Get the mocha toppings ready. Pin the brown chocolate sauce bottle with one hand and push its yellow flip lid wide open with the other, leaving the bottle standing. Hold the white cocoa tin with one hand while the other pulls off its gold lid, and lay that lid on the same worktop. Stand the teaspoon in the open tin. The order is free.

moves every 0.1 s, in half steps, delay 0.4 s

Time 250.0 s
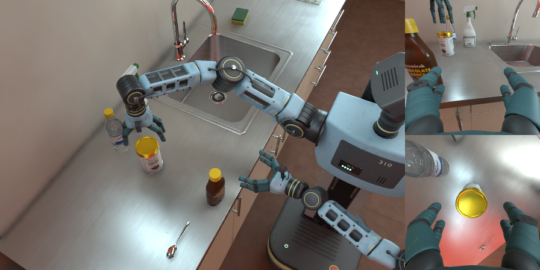C555 R440742421500600500600500510107t519438631i519562631m481561631r481439631e511703449 L530768401422519560561500580108t519562631i519438631m481438631r481562631e630756316

R507496503
hold
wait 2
R504512499t500504500i500497500m500497500r500503500
R502528500t500508502i500489503m500489503r500511503
R502548502t500505500i500496500m500496500r500504500
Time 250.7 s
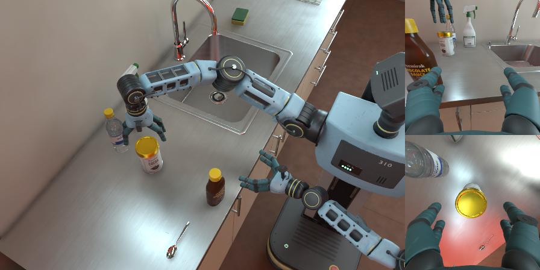C555 R441742421500600500600500510107t519438631i519562631m481561631r481439631e511703449 L531768401422519559561500580108t519562631i519438631m481438631r481562631e630756316

R502558502t500509500i500492499m500492499r500508499
R502556502t500509499i500493498m500493498r500507498
R504544501t500510500i500491499m500491499r500509499
R504526501t500511500i500489500m500489500r500511500
R504512499t500510500i500488500m500488500r500512500
R504504501t500510500i500483500m500483500r500517500
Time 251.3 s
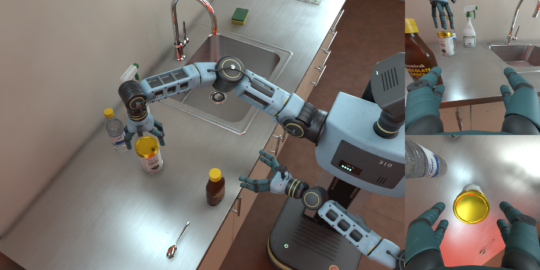C555 R440750421500600500600500510093t519446632i519555632m481555632r481445632e511706451 L531768401422519559561500580108t519562631i519438631m481438631r481562631e630756316

Rt500525496i500461492m500459492r500540492
Rt500539490i500443479m500441479r500558479 L502500500
Rm500442478r500559478
Ri500444478r500558478
hold
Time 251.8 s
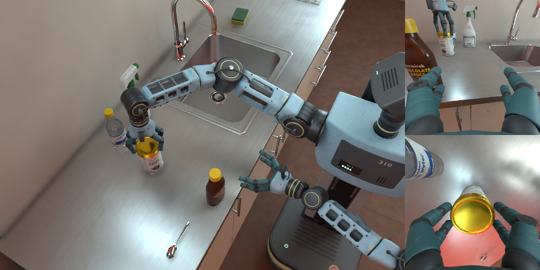C555 R440756421499600500600501510071t519457631i519544631m481545631r481455631e510708453 L531768401422519559561500580108t519562631i519438631m481438631r481562631e630756316

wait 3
R506500501
R510496500
R524492500
R540490497
R562488495
R582490494500498500500
R592494492
R596496491
